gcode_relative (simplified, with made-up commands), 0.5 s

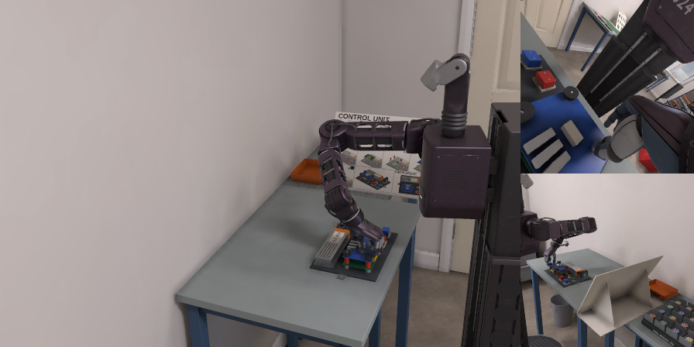R 256 18 65, 1 0 -100, -100 1 -1, 17, tips 14 19 105, 12 60 105, 6 36 63, -8 34 55, -18 33 50. Base. Camera 287 1503 992, 17 -90 -41, -98 -17 -5

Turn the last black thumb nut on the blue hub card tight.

G91 G1 X17.1 Y25.9 Z0.0 A0.0 B0.0 C0.0 S16.5
M100 (thumb) -2.3 -3.2 0.1
